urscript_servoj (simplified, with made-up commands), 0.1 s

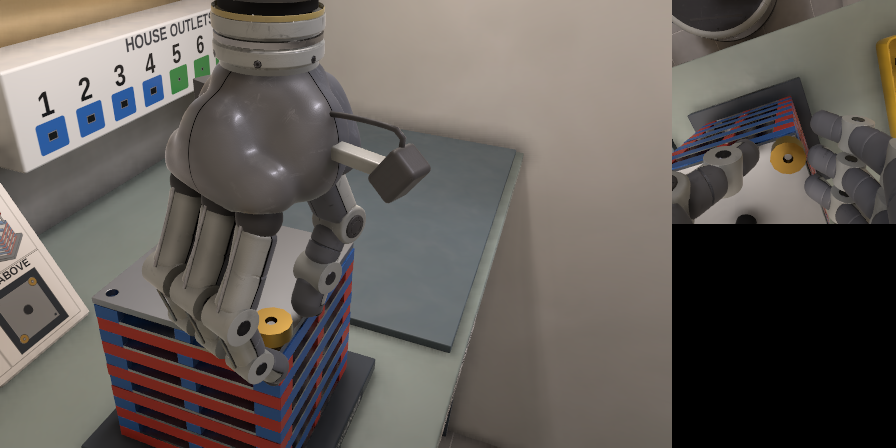R joints 11 28 58 105 -48 73 -46, 478 287 200, 0 0 -100, 13 99 0, 40, tips 0 -33 176, 30 30 178, 0 30 178, -30 30 178. Torso joints 764. Base. Camera 270 530 462, 47 -72 -51, -82 -57 4
servoj([0.1985, 0.4952, 1.0136, 1.8319, -0.8305, 1.2777, -0.7988])
rq_move(189)
set_thumb([0.000, -0.033, 0.176])
set_index([0.030, 0.030, 0.178])
set_middle([0.000, 0.030, 0.178])
set_ring([-0.030, 0.030, 0.178])
set_torso([0.764])
set_base([0.000, 0.000, 0.0000])

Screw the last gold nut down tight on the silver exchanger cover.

servoj([0.2382, 0.5348, 1.0813, 1.8285, -0.8943, 1.3037, -1.2185])
set_thumb([0.000, -0.033, 0.175])
set_ring([-0.030, 0.029, 0.177])
set_base([0.000, 0.000, -0.0002])
